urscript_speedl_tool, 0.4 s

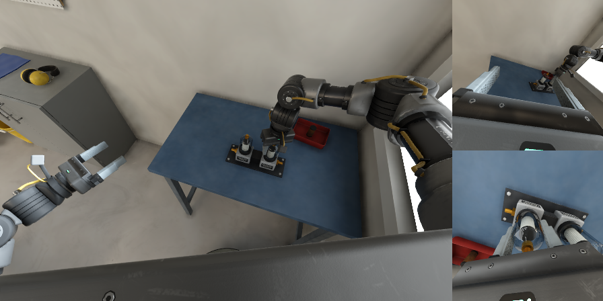R 187 646 434, 0 100 0, -98 0 -18, 52. L -340 473 308, 63 7 77, 76 -24 -60, 110. Camera 756, 0 83 56, 100 0 0

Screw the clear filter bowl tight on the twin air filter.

speedl(in_tool([-0.001, -0.002, -0.001, 0.00, 0.00, -0.92]), a=5) # right
rq_move(99) # right
speedl(in_tool([0.000, 0.000, 0.000, 0.00, 0.00, 0.00]), a=5) # left
rq_move(0) # left
